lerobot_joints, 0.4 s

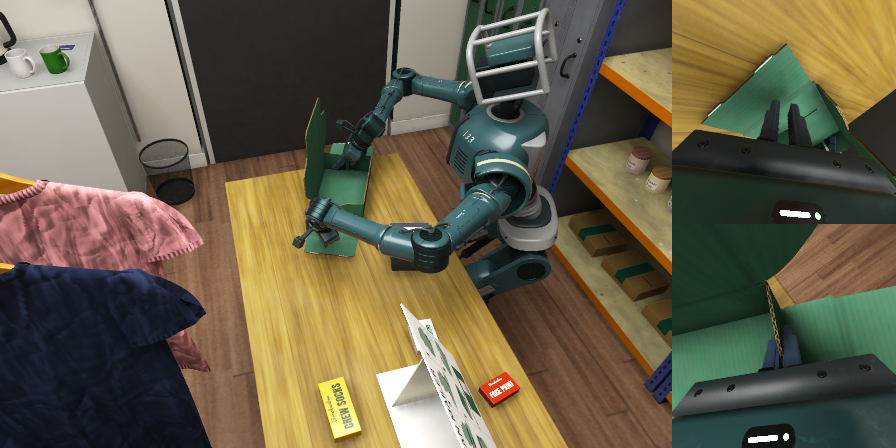R joints 83 30 -88 110 48 -84 81, 521 -76 821, 58 0 -81, 1 -100 0, 2. L joints 105 61 -110 91 -58 65 -119, 501 271 840, 9 -48 -87, 63 -65 42, 13. Torso joints 249. Base. Camera 274 1269 1884, 13 -70 -70, -99 -17 -2
{"right_j1.pos": 82.8, "right_j2.pos": 30.3, "right_j3.pos": -88.2, "right_j4.pos": 109.9, "right_j5.pos": 48.5, "right_j6.pos": -84.1, "right_j7.pos": 81.0, "right_grip.pos": 2, "left_j1.pos": 104.5, "left_j2.pos": 61.5, "left_j3.pos": -110.4, "left_j4.pos": 91.0, "left_j5.pos": -58.2, "left_j6.pos": 65.4, "left_j7.pos": -119.1, "left_grip.pos": 12, "t1.pos": 249.3, "forward.pos": 0.0, "left.pos": 0.0, "turn_left.pos": 0.0}

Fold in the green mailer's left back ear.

{"right_j1.pos": 82.3, "right_j2.pos": 30.3, "right_j3.pos": -88.9, "right_j4.pos": 110.0, "right_j5.pos": 47.3, "right_j6.pos": -83.8, "right_j7.pos": 81.6, "right_grip.pos": 0, "left_j1.pos": 101.7, "left_j2.pos": 60.3, "left_j3.pos": -109.1, "left_j4.pos": 83.4, "left_j5.pos": -52.9, "left_j6.pos": 66.5, "left_j7.pos": -120.2, "left_grip.pos": 12, "t1.pos": 249.0, "forward.pos": 0.0, "left.pos": -0.1, "turn_left.pos": 0.0}
